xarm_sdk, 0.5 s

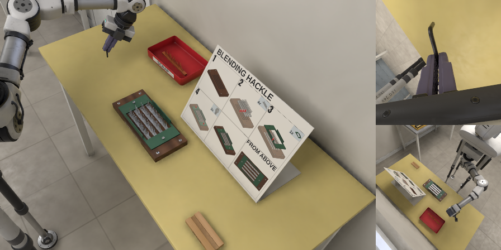R 687 259 119, -53 22 -82, 75 -34 -57, 4. Base. Camera 298 -818 1008, 37 51 -78, 81 -58 0
arm.set_servo_cartesian([686.5, 259.0, 118.8, -145.3, 1.0, 66.1])
arm.set_gripper_position(31)
base.move(0.0, 0.0, 0.0)

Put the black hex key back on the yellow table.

arm.set_servo_cartesian([693.5, 290.5, 51.4, -144.6, -0.1, 67.1])
arm.set_gripper_position(0)
base.move(0.0, 0.2, 0.0)
